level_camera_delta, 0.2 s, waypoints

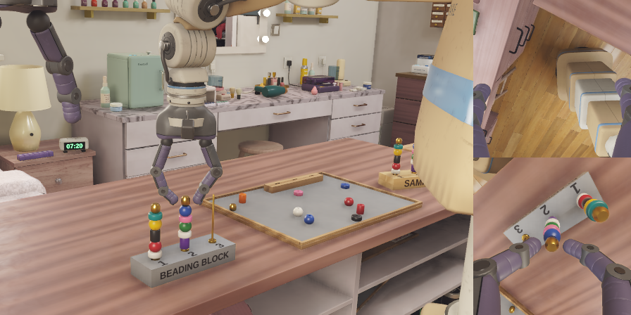R -71 286 861, 0 100 0, -100 0 -7, 22, tips 0 -20 146, 0 19 146. L -191 103 506, 0 100 0, 36 0 93, 126, tips 0 75 146, 0 -74 147. Base. Camera 410, 1 25 97, 100 -4 0

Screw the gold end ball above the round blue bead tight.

R500500499500449500500t500500500i500500500 L500500500
